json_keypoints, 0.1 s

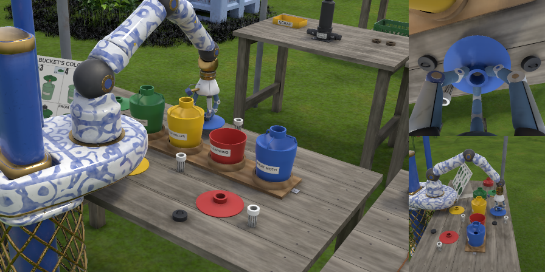R 592 134 69, 1 0 -100, 47 88 0, 34, tips 0 -24 145, 22 13 145, -22 13 145. Base. Camera -604 -1228 875, 59 67 -44, 77 -64 4
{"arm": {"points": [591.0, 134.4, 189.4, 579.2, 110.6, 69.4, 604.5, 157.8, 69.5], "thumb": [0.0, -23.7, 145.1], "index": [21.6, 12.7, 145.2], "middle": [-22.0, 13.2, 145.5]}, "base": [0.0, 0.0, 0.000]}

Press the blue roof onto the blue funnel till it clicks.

{"arm": {"points": [587.1, 98.3, 226.9, 578.9, 80.5, 106.9, 597.0, 114.6, 106.8], "thumb": [0.0, 4.8, 128.6], "index": [-13.8, -7.8, 118.8], "middle": [15.0, -8.8, 116.5]}, "base": [0.0, 0.1, 0.000]}
